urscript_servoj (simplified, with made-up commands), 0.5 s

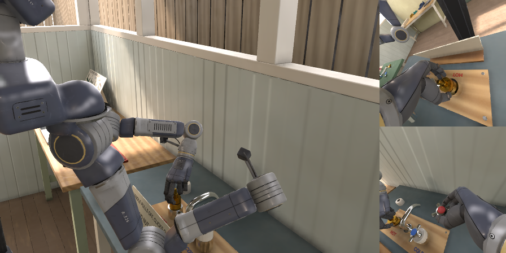R joints 53 30 -9 88 60 -97 -2, 481 -347 220, 8 71 -70, 99 -11 0, 12, tips 15 28 124, 15 64 125, 6 45 62, -10 43 55, -22 42 51. L joints -13 64 -53 29 78 -102 -121, 470 -50 94, 0 -1 -100, 92 39 0, 45, tips 16 -17 124, 24 -76 125, 6 -77 125, -10 -42 57, -22 -41 51. Torso joints 710. Base. Camera -197 -841 740, 64 69 -35, 73 -68 0
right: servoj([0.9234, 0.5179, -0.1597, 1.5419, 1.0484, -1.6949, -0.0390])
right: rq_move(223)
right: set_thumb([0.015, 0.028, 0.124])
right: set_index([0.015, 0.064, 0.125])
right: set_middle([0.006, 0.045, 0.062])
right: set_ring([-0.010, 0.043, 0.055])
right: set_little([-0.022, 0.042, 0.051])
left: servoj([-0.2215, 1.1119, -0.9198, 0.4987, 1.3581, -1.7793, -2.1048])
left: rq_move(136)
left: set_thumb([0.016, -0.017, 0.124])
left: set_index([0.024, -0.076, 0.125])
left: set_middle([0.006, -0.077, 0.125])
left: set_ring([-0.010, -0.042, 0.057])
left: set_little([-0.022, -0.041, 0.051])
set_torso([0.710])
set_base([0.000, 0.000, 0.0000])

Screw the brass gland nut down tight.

right: servoj([0.9244, 0.5169, -0.1593, 1.5417, 1.0489, -1.6953, -0.0406])
right: rq_move(254)
right: set_thumb([0.019, 0.066, 0.107])
right: set_index([0.023, 0.027, 0.105])
right: set_ring([-0.010, 0.042, 0.055])
right: set_little([-0.021, 0.042, 0.051])
left: servoj([0.0516, 0.8721, -0.8839, 0.9918, 1.2688, -1.5041, -1.4009])
left: rq_move(131)
left: set_thumb([0.015, -0.015, 0.124])
left: set_index([0.023, -0.077, 0.125])
left: set_ring([-0.010, -0.040, 0.063])
left: set_little([-0.021, -0.039, 0.059])
set_base([0.000, 0.000, 0.0001])
